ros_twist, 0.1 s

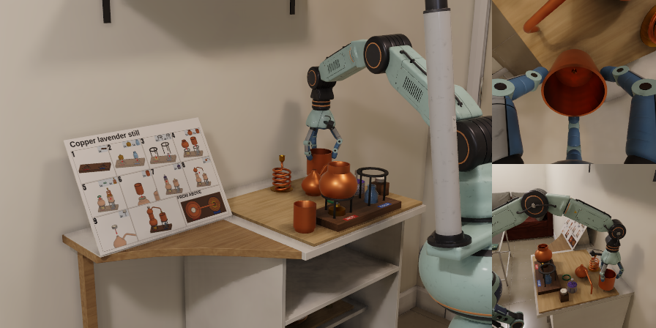R 609 -176 98, 0 0 -100, 85 53 0, 78, tips 0 -47 147, 41 23 146, -41 23 146. Base. Camera -761 1359 640, 72 -64 -27, -66 -75 0

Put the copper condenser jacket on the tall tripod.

twist: {linear: {x: -0.076, y: 0.025, z: 0.178}, angular: {x: 0.00, y: 0.00, z: 0.00}}
gripper: {position: 0.063}
thumb: {thumb_x: 0.000, thumb_y: 0.000, thumb_z: 0.000}
index: {index_x: 0.000, index_y: 0.000, index_z: 0.000}
middle: {middle_x: 0.000, middle_y: 0.000, middle_z: 0.000}
cmd_vel: {linear: {x: 0.000, y: 0.000}, angular: {z: 0.00}}
